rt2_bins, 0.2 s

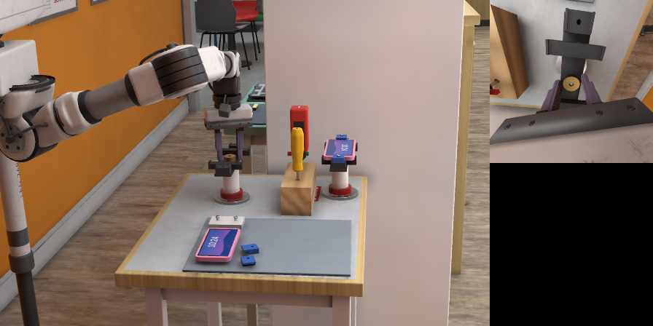R 614 308 114, 0 0 -100, -96 -28 0, 37. Base. Camera 859 -1475 665, -11 95 -30, 99 11 -3

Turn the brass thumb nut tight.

0 129 127 129 128 126 183 154 128 128 128
